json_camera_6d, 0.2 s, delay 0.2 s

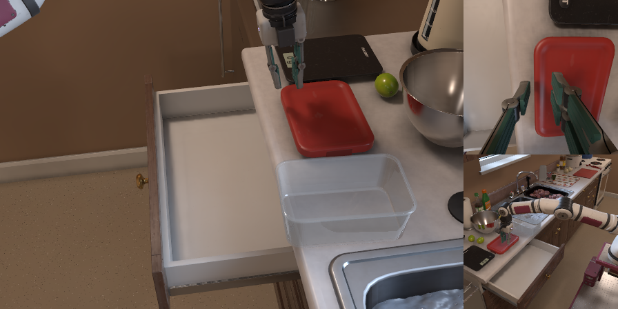R 110 -153 1166, 15 72 67, 98 -20 0, 28. Camera 1667, -4 -75 -67
{"arm": {"position": [0.110, -0.153, 1.166], "rotation": [-0.134, -0.659, 0.740, 0.979, -0.202, -0.002], "gripper": 0.028}}

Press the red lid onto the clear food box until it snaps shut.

{"arm": {"position": [0.112, -0.118, 1.199], "rotation": [-0.135, -0.659, 0.740, 0.980, -0.201, -0.001], "gripper": 0.028}}
